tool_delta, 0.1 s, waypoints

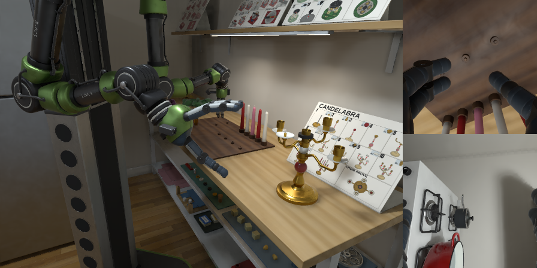R 52 193 471, 90 14 -42, 13 -99 -5, 126, tips 0 -75 146, 12 74 147, -12 74 147. L 108 383 1318, 0 100 -2, 23 2 97, 42, tips 0 30 146, 12 -29 146, -12 -29 147. Base. Camera 535, 0 36 93, 100 0 0

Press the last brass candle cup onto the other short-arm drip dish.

R500500501t500500500i500500500m500500500 L549548517499500492499t500500500i500501500m500500500 B500500500
